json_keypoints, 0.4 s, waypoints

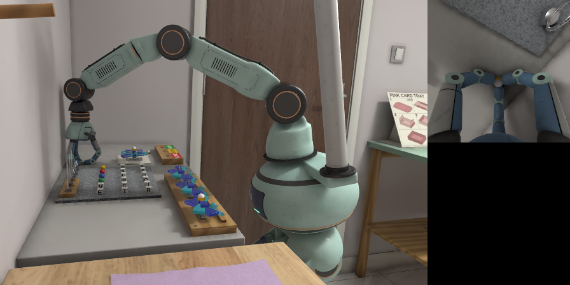R 597 -155 -1, 1 0 -100, 100 8 1, 14, tips 0 -16 132, 12 7 132, -13 7 132. Base. Camera 333 1022 314, -15 -97 -19, -99 14 4
{"arm": {"points": [595.7, -154.5, 118.9, 579.7, -156.0, -1.2, 613.3, -153.4, -0.9], "thumb": [0.0, -15.7, 131.8], "index": [12.4, 7.3, 131.9], "middle": [-12.5, 7.3, 131.8]}, "base": [0.0, 0.0, 0.000]}

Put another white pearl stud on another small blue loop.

{"arm": {"points": [594.0, -153.7, 149.9, 579.1, -154.9, 29.8, 610.8, -152.9, 30.0], "thumb": [0.0, -15.7, 132.0], "index": [12.1, 6.4, 132.2], "middle": [-11.5, 6.7, 131.8]}, "base": [-0.5, -0.1, 0.000]}
